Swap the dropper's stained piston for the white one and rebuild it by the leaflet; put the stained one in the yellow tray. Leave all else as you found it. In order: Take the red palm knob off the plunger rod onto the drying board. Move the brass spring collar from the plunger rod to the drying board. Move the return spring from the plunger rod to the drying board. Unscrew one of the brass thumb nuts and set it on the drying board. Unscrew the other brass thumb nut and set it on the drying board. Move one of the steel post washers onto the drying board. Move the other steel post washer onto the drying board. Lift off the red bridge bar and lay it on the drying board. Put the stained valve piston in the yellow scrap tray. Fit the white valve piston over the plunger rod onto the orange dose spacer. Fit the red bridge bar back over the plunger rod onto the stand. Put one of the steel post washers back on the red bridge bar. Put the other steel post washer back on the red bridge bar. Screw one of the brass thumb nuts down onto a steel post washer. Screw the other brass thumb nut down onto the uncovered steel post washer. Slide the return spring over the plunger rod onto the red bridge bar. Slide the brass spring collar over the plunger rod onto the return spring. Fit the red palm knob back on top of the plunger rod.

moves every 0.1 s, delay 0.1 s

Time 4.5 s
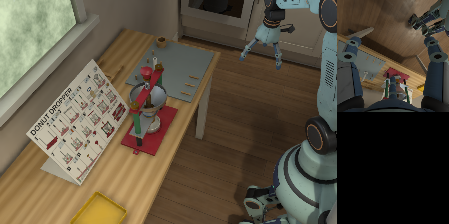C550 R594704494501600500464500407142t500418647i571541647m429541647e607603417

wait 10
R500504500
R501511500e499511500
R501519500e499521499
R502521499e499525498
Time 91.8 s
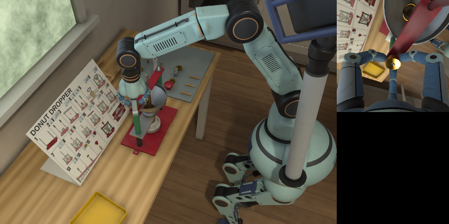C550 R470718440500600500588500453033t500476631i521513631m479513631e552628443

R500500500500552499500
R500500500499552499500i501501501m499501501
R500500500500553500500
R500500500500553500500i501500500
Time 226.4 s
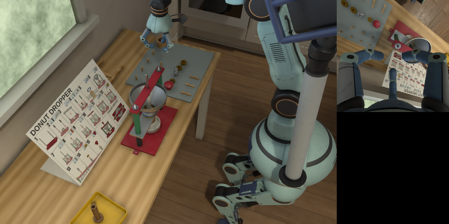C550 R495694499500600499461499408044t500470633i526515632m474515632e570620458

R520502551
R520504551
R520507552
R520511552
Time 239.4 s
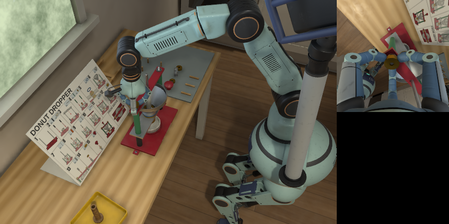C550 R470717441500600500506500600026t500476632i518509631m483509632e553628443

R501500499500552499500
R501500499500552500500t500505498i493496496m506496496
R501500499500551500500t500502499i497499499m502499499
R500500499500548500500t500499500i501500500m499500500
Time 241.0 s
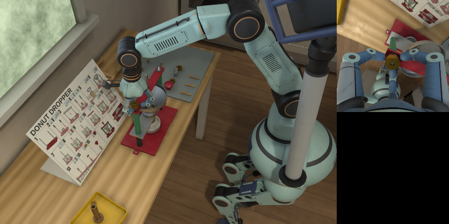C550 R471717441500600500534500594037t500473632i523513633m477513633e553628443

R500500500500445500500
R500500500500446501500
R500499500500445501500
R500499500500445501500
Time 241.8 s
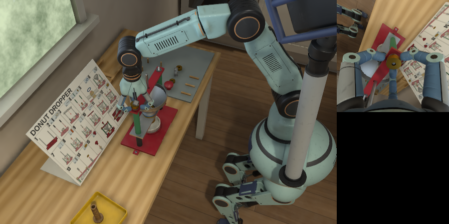C550 R471717441500600500403500525037t500473632i523513633m477513632e553628443

R499500500500445501500
R500500500500445500500
R500500499501445500500
R500500500501446501500
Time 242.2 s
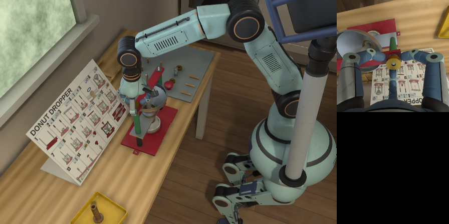C550 R471717441500600499411499453037t500473632i523513633m477513632e553628443

R500500500500444501500
R500500500500445500500
R500500500500445500500
R500500500500446501500
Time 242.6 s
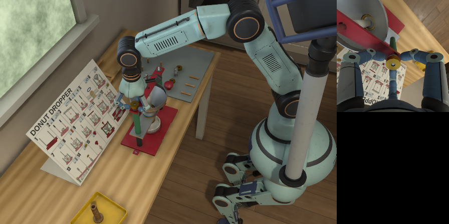C550 R471717440500600500485500401037t500473632i523513633m477513632e553628443

R500499500500445501500
R500499500501445501500
R499500500501446501500t500505501i495498500m504498501
R499500500500445500500
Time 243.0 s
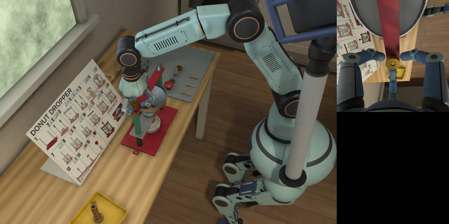C550 R470717441500600500563500422037t500473632i523513633m477513632e553628443

R500500500500449500500t500505500i495498500m504497500
R501500500500469501500t500504500i495497500
R501500500500488500500t500499499i499499499
R500500500500498500500t500502498i495497497m506497497
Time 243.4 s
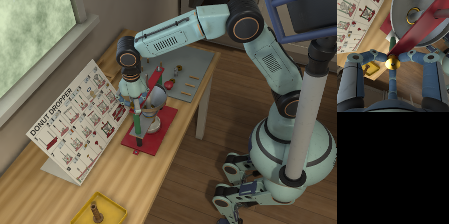C550 R470717440500600500598500479029t500478633i519511633m480511633e553628443

Rt500505496i492495494m510495494
R500500500500504500500t500506496m511495493
R500500500500523500500m509495494
R499499500500544500500t500505497
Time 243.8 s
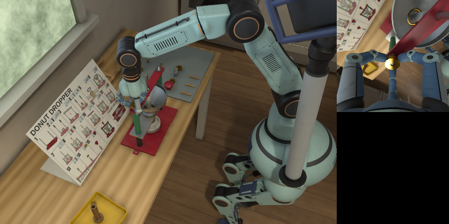C550 R470717440500600500598500480027t500478632i518510632m481510633e553628443

R500499500500553499500i491495495m509495495
R500499501500555499500t500506497i490495494m510494494
R499499501500555500500
R500499501500556500500
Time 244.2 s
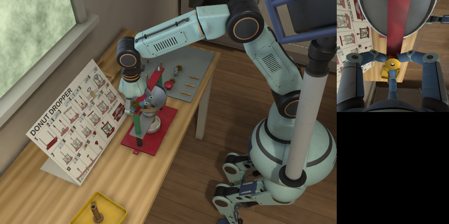C550 R470717440500600500559500420026t500478631i518510632m482511632e553628443

R500499501499554500500
R500499501499555499500
R500499501500555499500
R500499501500555499500
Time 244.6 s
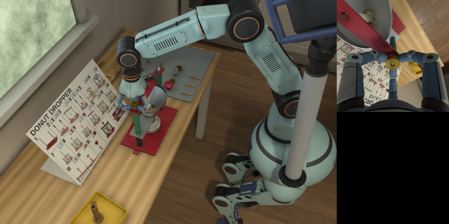C550 R470717440500600500479500402026t500479631i518510632m482511632e553628443

R500499501500555500500
R500499501500556500500
R500499501499555500500
R500499501499555499500
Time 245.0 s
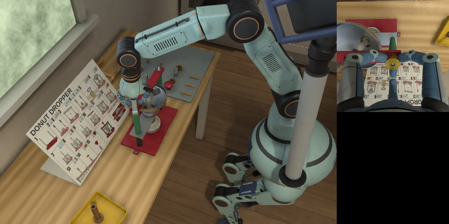C550 R470717440500600500414500450026t500479631i518510632m482511632e553628443

R500499501499555499500
R500499501500555500500i489494493m509493494
R501499501500555500500
R501499500500554499500
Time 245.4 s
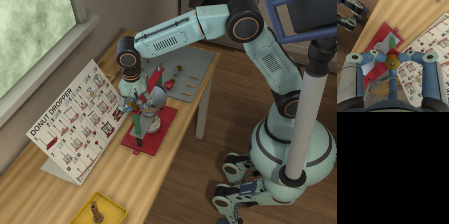C550 R470717440500600500405500530026t500478632i518510632m482510632e553628443

R500499500499556499500
R500499500500555500500
R501499500500555500500
R501499500500554500500
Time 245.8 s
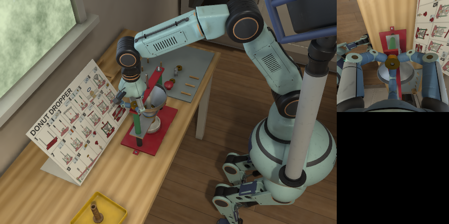C550 R470717440500600500458500591026t500478632i518509632m482510632e553628443

R500499500500555500500
R500499500499555500500
R500499500499555500500
R500499500500556499500t500505498i492496495m507495496
